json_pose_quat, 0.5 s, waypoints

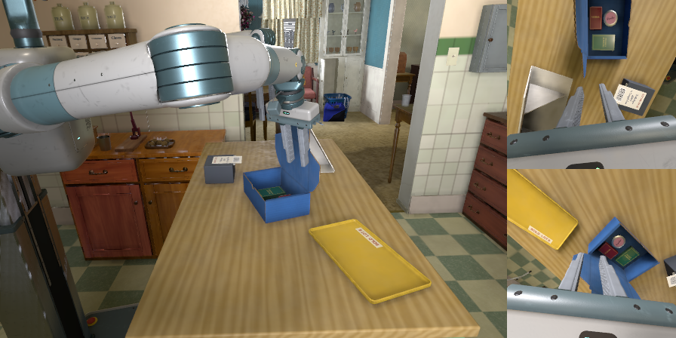R 694 -175 208, 19 18 -96, -61 79 3, 34. L 701 159 251, 3 -7 -100, -97 -24 -2, 34. Base. Camera 408 -941 523, 19 90 -39, 97 -22 -3
{"right": {"position": [0.694, -0.175, 0.208], "rotation": [0.121, -0.320, 0.938, 0.056], "gripper": 0.034}, "left": {"position": [0.701, 0.159, 0.251], "rotation": [0.017, 0.787, -0.616, 0.035], "gripper": 0.034}, "base": [0.000, 0.000, 0.000]}

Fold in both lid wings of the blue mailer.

{"right": {"position": [0.746, -0.202, 0.245], "rotation": [0.128, -0.681, 0.710, 0.125]}, "left": {"position": [0.725, 0.120, 0.251], "rotation": [-0.004, 0.742, -0.670, 0.003]}}
